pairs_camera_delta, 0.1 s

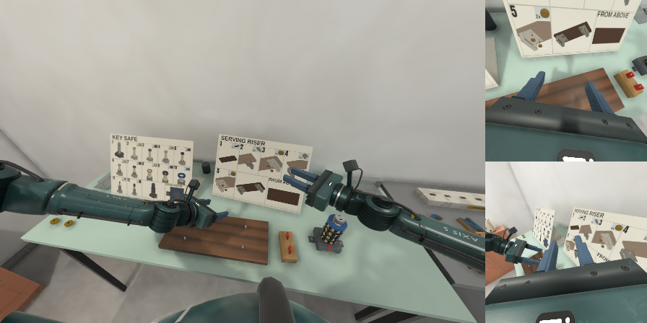R 146 41 483, -71 -34 62, 70 -45 56, 33. L -97 169 586, 47 15 87, 79 36 -49, 78. Base. Camera 1403, 0 -80 -60

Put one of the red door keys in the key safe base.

R: position x=-24 y=+39 z=-1 rotation rx=+1.1 ry=-6.7 rz=-13.1 | L: position x=+0 y=+0 z=+0 | base forward=+0 left=+0 turn_left=+0.0
